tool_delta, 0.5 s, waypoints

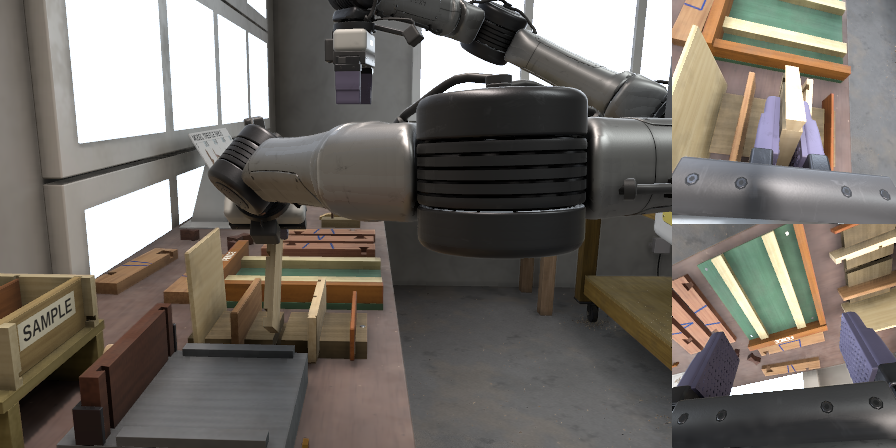R 31 -13 988, 0 100 0, -22 0 -97, 94. L -83 158 768, 4 52 85, 100 -1 -4, 11. Base. Camera 330, 0 20 98, 100 0 0

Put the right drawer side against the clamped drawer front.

R500501501 L499483476515483471489 B500500500
